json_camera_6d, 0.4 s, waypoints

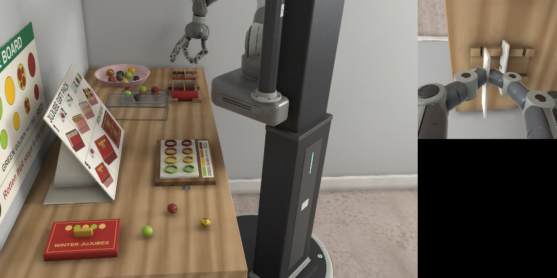R -73 -378 2048, -15 88 46, -99 -9 -14, 0, tips 0 -11 175, 30 97 175, 0 8 177, -30 97 175. Base. Camera 738, 2 -88 -47
{"arm": {"position": [-0.073, -0.378, 2.048], "rotation": [0.085, 0.475, -0.876, -0.986, -0.088, -0.144], "gripper": 0.000, "thumb": [0.000, -0.011, 0.175], "index": [0.030, 0.097, 0.175], "middle": [0.000, 0.008, 0.177], "ring": [-0.030, 0.097, 0.175]}, "base": [0.000, 0.000, 0.000]}

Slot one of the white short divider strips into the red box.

{"arm": {"position": [-0.071, -0.376, 2.029], "rotation": [0.209, 0.469, -0.858, -0.967, -0.030, -0.252], "gripper": 0.000, "thumb": [0.000, 0.008, 0.165], "index": [0.030, 0.095, 0.176], "middle": [0.000, -0.023, 0.159], "ring": [-0.030, 0.095, 0.176]}, "base": [0.000, 0.000, 0.000]}
